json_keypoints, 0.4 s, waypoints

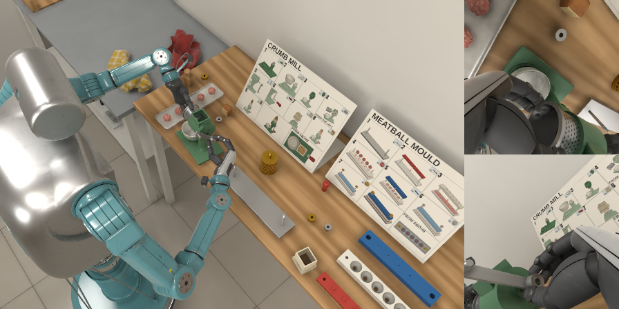R 488 -80 1000, 13 99 -1, 97 -13 19, 12, tips 16 32 124, 24 59 125, 7 60 125. L 509 66 1000, -21 -98 -6, -5 -5 100, 53, tips 15 -13 124, 24 -80 125, 6 -80 125. Base. Camera -13 -752 2150, 37 42 -83, 76 -65 1
{"right": {"points": [471.7, -199.0, 1001.0, 472.0, -77.9, 997.3, 503.3, -82.1, 1003.3], "thumb": [15.7, 32.2, 123.9], "index": [23.8, 59.4, 125.0], "middle": [6.8, 59.5, 125.0]}, "left": {"points": [533.7, 183.6, 1007.2, 507.0, 64.7, 1036.6, 510.3, 68.1, 964.2], "thumb": [14.6, -12.5, 123.9], "index": [23.6, -80.2, 125.2], "middle": [6.2, -80.1, 125.0]}, "base": [0.0, 0.0, 0.000]}

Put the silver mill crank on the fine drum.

{"right": {"points": [471.4, -199.0, 1001.2, 477.6, -78.8, 998.6, 497.1, -81.4, 1002.4], "thumb": [18.3, 54.3, 115.8], "index": [21.3, 47.4, 120.3], "middle": [6.0, 48.6, 119.9]}, "left": {"points": [532.6, 173.9, 1007.2, 506.3, 55.3, 1029.4, 509.0, 58.0, 971.8], "thumb": [15.9, -41.3, 118.1], "index": [21.9, -63.5, 122.3], "middle": [6.0, -63.7, 121.0]}, "base": [0.1, 0.0, 0.000]}
